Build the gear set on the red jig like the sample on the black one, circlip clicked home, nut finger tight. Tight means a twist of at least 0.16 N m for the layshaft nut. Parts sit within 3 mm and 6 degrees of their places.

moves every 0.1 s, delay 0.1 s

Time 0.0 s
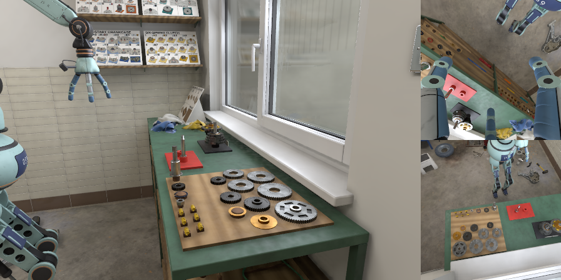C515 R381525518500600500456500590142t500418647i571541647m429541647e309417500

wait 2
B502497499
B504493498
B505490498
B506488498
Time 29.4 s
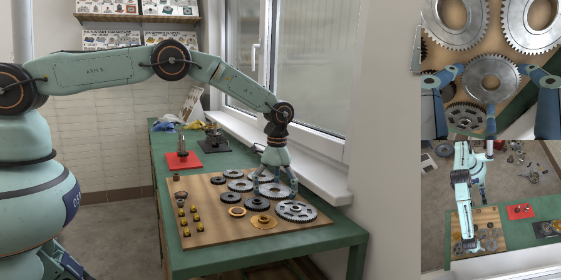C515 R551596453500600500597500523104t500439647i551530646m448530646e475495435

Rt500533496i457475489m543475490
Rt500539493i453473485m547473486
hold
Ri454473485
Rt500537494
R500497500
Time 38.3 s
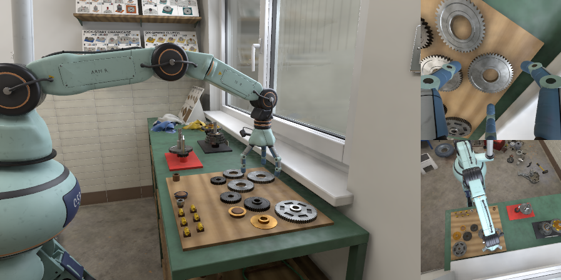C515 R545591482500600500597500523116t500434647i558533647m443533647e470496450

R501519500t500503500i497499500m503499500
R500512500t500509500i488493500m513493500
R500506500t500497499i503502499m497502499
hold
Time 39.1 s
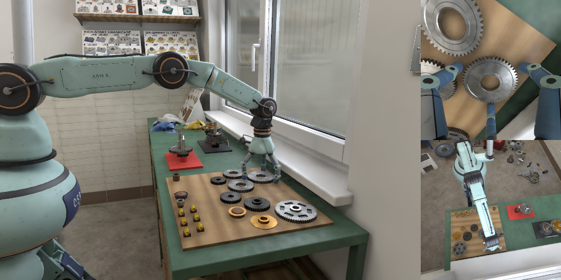C515 R545596482500600500597500523110t500437646i555532646m446531646e471501450

R500502500t500514500
Rt500497500i489494500m510494500
Rt500509500i485491499m517490499
Rt500525496i468481493m534480492
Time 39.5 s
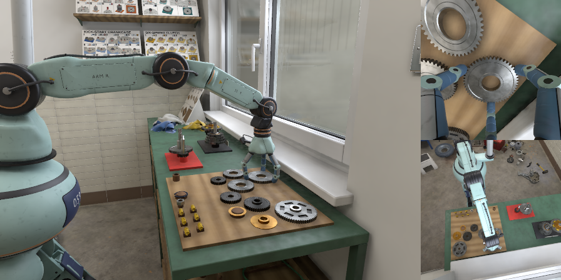C515 R545596482500600500597500523094t500443647i547526646m453527646e471501450

Rt500539491i455475484m547473483
hold
Rm545473483
Rt500536492
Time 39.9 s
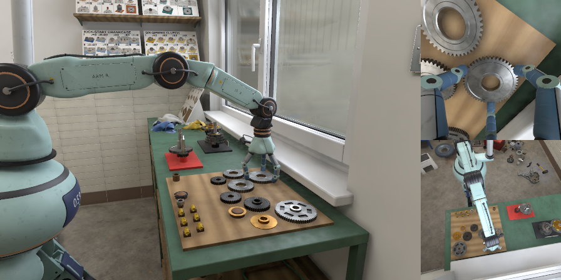C515 R545596482501600500597499523091t500446646i546526646m454527646e471501450

hold
Rm545472483
R499501500
R499496500
R499488500
R499473501
R497459503
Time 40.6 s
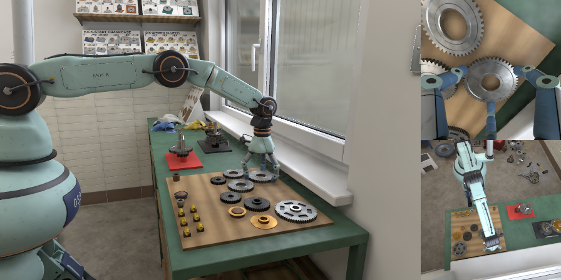C515 R545593482500600500597500523090t500446646i545526646m454527646e470496450

R490447509500499500500
R481444515500498500500
R471450524500495500500
R463459532500492501500i457475484m544471483
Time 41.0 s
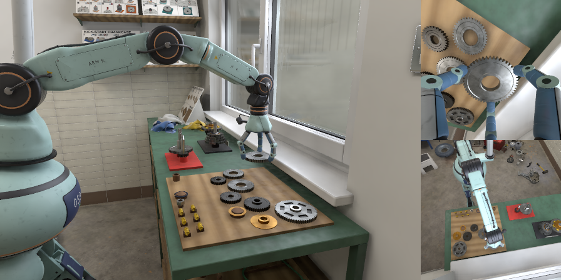C515 R539572487501600500597499526090t500446646i545526646m454527646e463476452

R457471536500491501500
R454480539500490501500
R453489541500490501500
R453494541500490501500
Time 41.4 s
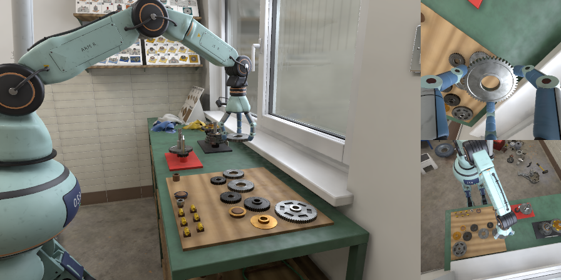C515 R520561503501600500592499539090t500446646i545526646m453526646e452462458

R453497541500490500500
R451498541500490500500
R452498541500491501500
R453498540500491501500
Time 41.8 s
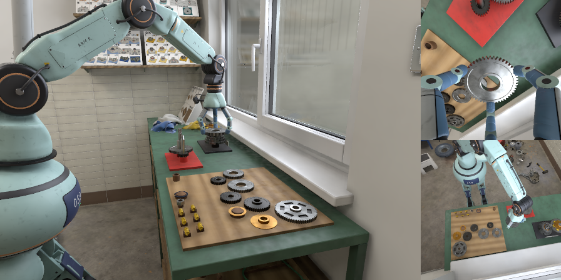C515 R498560521501600500585499552090t500446646i545526646m453526646e442457466

R452499542500490501500
R453498541500490500500
R454498539500491500500
R457498536501493501500i458474484m544471483
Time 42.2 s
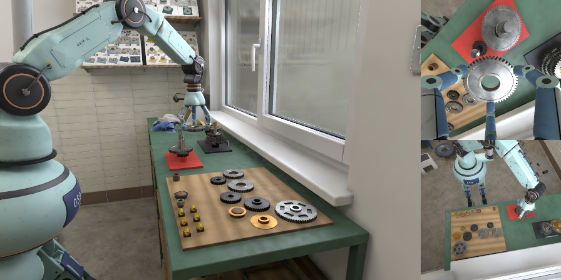C515 R477560538501600500576500564090t500446646i545526646m453526646e432457475

R467499528501496501500
R478499519500498500500
R489498509
R497498503
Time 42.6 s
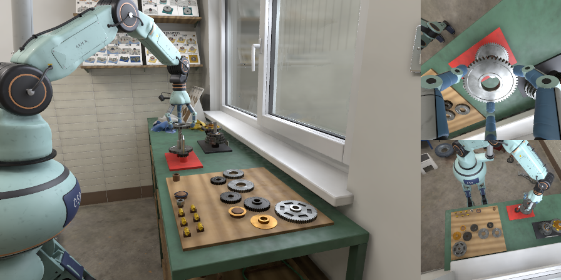C515 R464560549500600500573500569090t500446646i545526646m453526646e428459479

hold
hold
R499508500
R499518501
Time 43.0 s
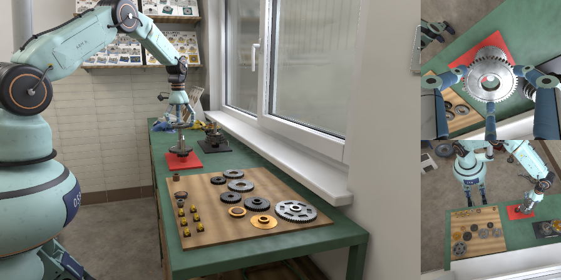C515 R464561549500600500573500569090t500446646i545526646m453526646e428459480

R500524501
R501525500
R500523499
R500518500i459474485m544470483
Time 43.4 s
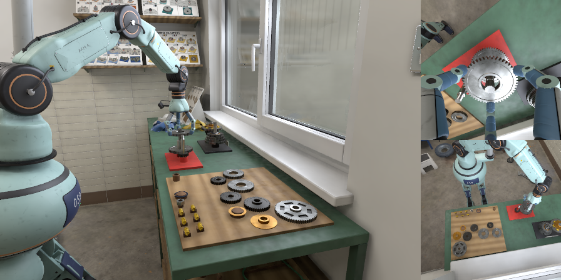C515 R464572550500600500573500569090t500446646i545526646m453526646e429465483

R500512500
R500509500
R500512499
R500518499
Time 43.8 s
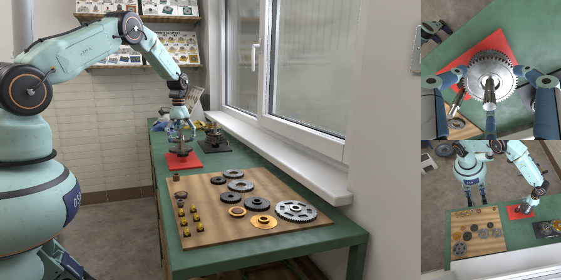C515 R463578550500600500573500569090t500446646i545526646m453526646e430468484

R500518500
R500514500
R500507500
hold
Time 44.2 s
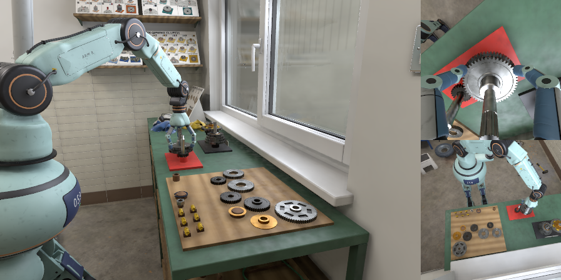C515 R463586550500600500573500569090t500446646i545526646m453526646e431472486

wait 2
Rt500519498i479486496m524483495
Rt500501500i500500501m500500501
Rt500498500i502501500m498501500
R500497500t500496500i503502500m497502500
R500490500t500493500i507504500m494503500
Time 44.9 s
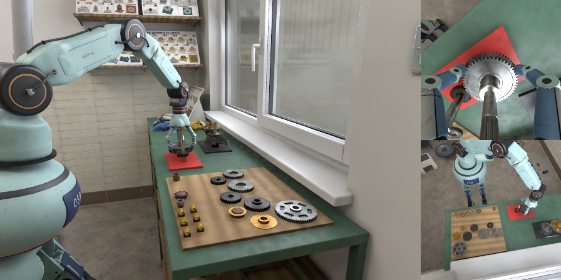C515 R463585550500600500573500569096t500443646i547527647m451527646e431472486

R500479500t500493500i507504500m495504500
R499464499t500497500i504503500m497502500
R500451498t500501500
R505453492
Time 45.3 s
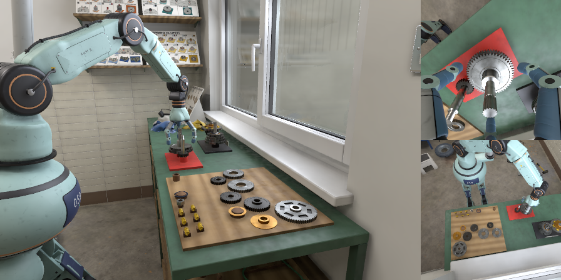C515 R463573549500600500573499569108t500437646i553531647m446531647e429463482

R512462482500501501500
R523478467500503501500
R532492455500505500500
R535499449499506500500
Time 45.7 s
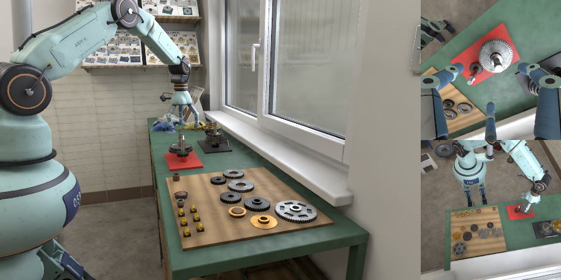C515 R471560539500600501575500566107t500438646i553531647m446530647e432453472

R535500447499507500500
R536500447499507500500
R536500448499507500500
R536500448500508500500
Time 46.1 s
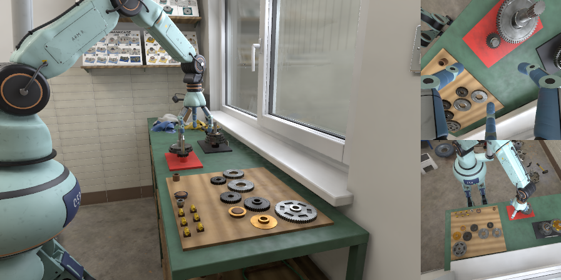C515 R487560516500600500581500558107t500438646i553531647m446530647e439449460

R535500448500508500500
R536501446499507500500
R535503448499507499500
R536508448499508499500
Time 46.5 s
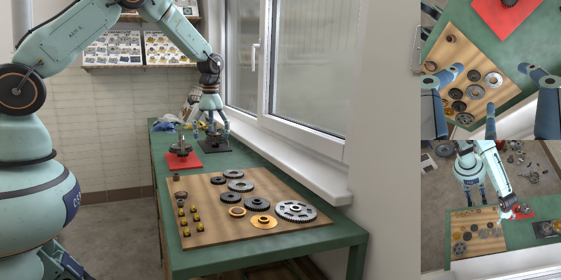C515 R504560493499600501587500549107t500438646i553531647m446530647e446448450

R535515449499508500500
R533525452500507500500
R529533458500507499500
R523544467499507499500
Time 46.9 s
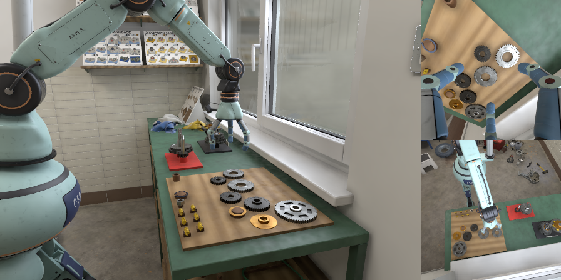C515 R519568472499600501592500538107t500438646i553531647m446530647e456456442

R515548478499505499500
R508541489500503499500
R503531496500502499500
R500516500500504499500
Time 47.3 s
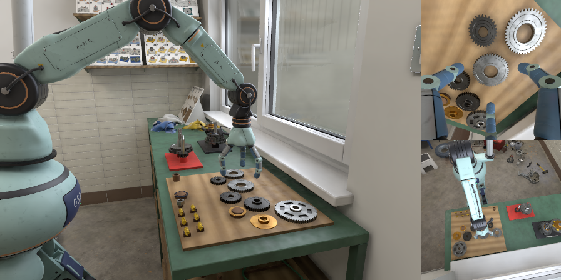C515 R525585464499600500595500532107t500439646i553531647m446530647e463465441

R499505501500505500500
R500500500500503500500
hold
hold
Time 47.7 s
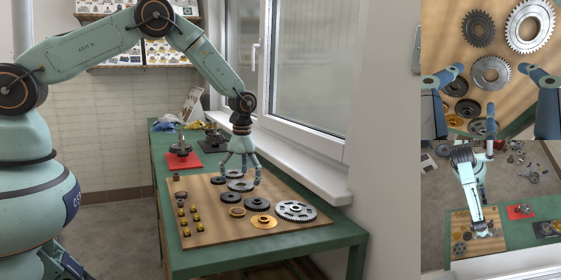C515 R525589463500600500596500527107t500439646i553531647m446530647e464468441

hold
R500509501t500503500i497498500m504498500
R500517501t500512500i486492500m515492500
R500517500t500504500i496497500m505497500
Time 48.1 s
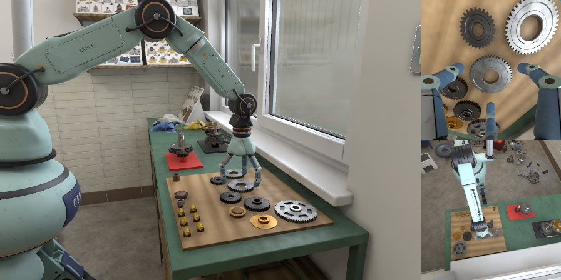C515 R525593464500600500596500527098t500443646i549529647m451528647e465471442

R500512500t500513500i485491499m515491499
R500506500t500495500i506503500m494504500
R500502500
Rt500493500i509505500m491506500
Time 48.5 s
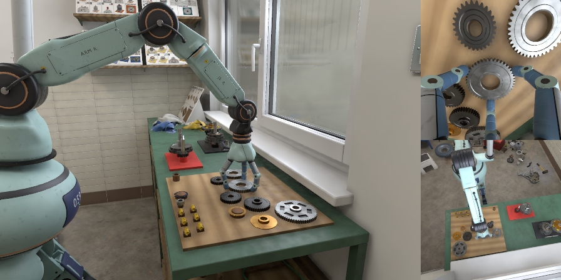C515 R525596464500600500596500527093t500444647i547527647m454526647e466472442

Rt500497500i506504499m493505500
Rt500508500i496498499m504498500
Rt500515500i490494500m510494500
R500502500t500513500i489494500
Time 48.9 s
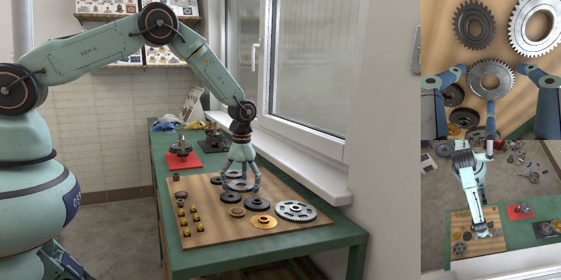C515 R525596463500600500596500527092t500448647i547527646m452528646e466472442

Rt500497500i491494500m510494500
Rt500508499i484490498m515492499
Rt500524494i467480490m532482491
Rt500537489i455475480m545475481
Rt500535490
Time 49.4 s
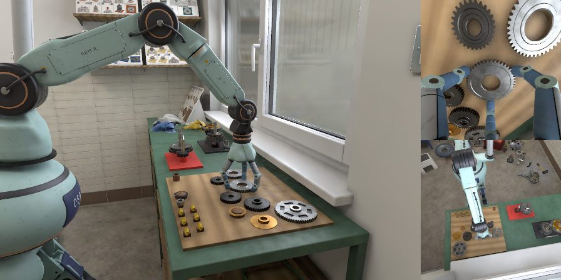C515 R525596464500600500596500527082t500451646i542524646m457524646e466472442

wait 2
Ri457476481
hold
R499501500
R499496500
R499488500
R499473501
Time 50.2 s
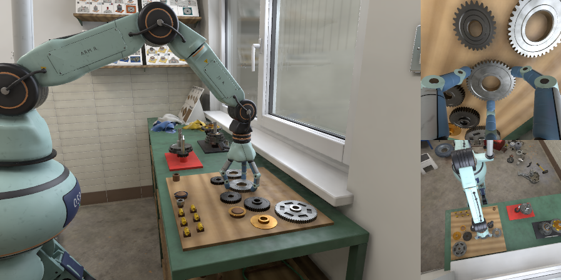C515 R525594464500600500596500527081t500452646i541524646m457525646e465471442

R497460504500499500500
R492449511500496500500
R486444520500493500500
R479451531500491500500
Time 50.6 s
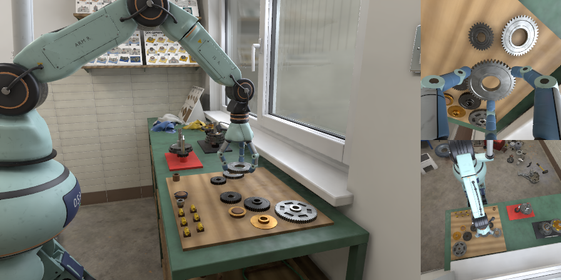C515 R522577467500600500595499531081t500452646i541524646m457525646e460461441

R473460540500490501500
R469472546500490501500
R466481551500490500500
R465489552500491500500
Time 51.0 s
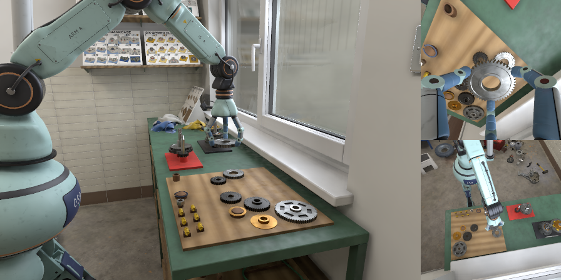C515 R508561488501600500589499546081t500452646i541524646m457525646e447449449

R465495552500490501500
R465498551500490501500
R464499552500490500500
R464499553501490500500
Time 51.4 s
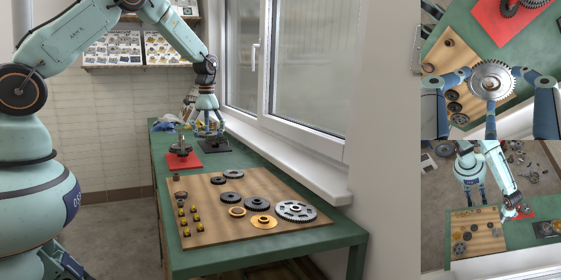C515 R494560507500600499582500557081t500452646i541524646m457525646e442449456

R465499552501490501500
R466498551500490501500
R466498551500491500500
R466499550501492500500
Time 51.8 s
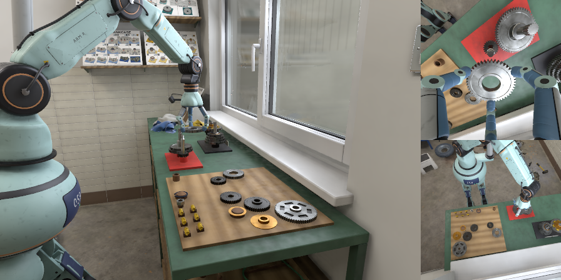C515 R478560530500600499572501569081t500452646i541524646m457525646e435452468

R468499546501493500500
R475499537501495500500
R484499524
R492499511
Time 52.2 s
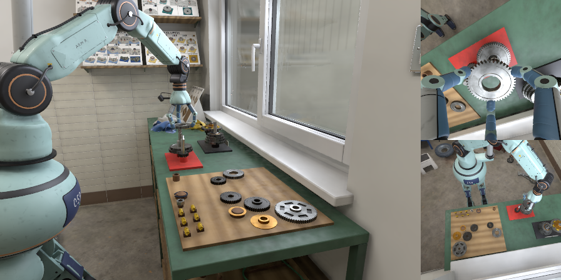C515 R464560549500600500566500575081t500452646i541524646m457525646e428459479

hold
R500499500
Ri456477481m544474481
R500500500
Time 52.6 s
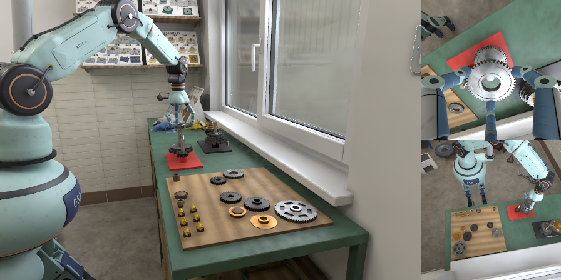C515 R464560550500600500566500575081t500452646i541524646m457525646e428459480

R499508499
R498517499
R499523500500501500500
R500525500500502500500
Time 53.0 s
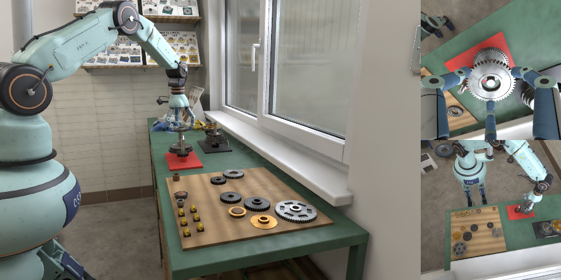C515 R463567550500600500566500575081t500452646i541524646m457524646e429462481

R500524500
R500519500500501500500
R500513500
R500509500
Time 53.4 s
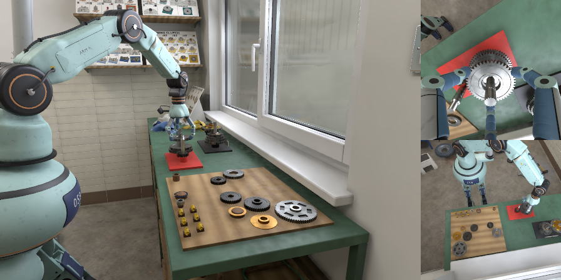C515 R463576550500600500568500574081t500452646i541524646m457524646e430467484

R500510499
R500513500
R500512500
R500509500
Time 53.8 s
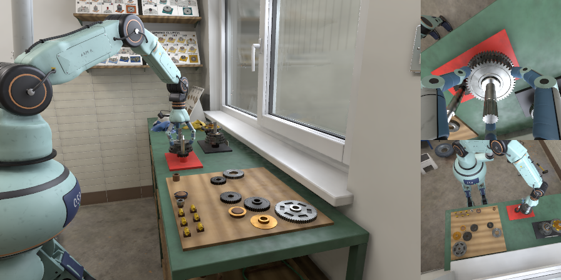C515 R463581550500600500568500574081t500452646i541524646m457524646e430469485

hold
hold
R500500500t500526494i466481488m535481488
Rt500509499i488493498m513493498
R500499500t500499500i501500500m499500500
